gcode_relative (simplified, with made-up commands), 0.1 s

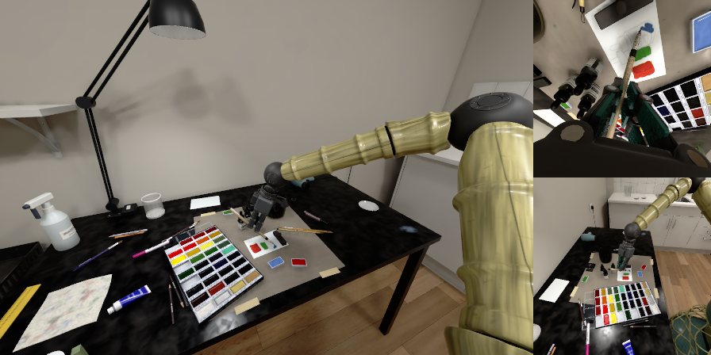R 719 -180 88, 18 29 -94, -86 51 0, 10. Base. Camera 138 -31 561, 86 -29 -42, -32 -95 0

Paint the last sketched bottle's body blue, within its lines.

G91 G1 X-8.4 Y5.1 Z0.0 A0.0 B0.0 C0.0 S0.1
